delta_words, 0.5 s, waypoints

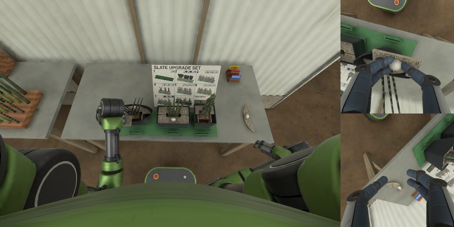R 471 773 167, -28 85 45, -75 -49 45, 41, tips 0 -30 145, 12 28 147, -12 29 147. L -274 717 295, 7 98 20, -99 9 -11, 16, tips 0 16 144, 12 -16 146, -12 -18 146. Base. Camera 942, 0 90 43, 100 0 0

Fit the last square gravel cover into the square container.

R right 0 open 1t500500500i500500500m500500500 L right 0 close 15t500488496i500509497m500511496 B488349500
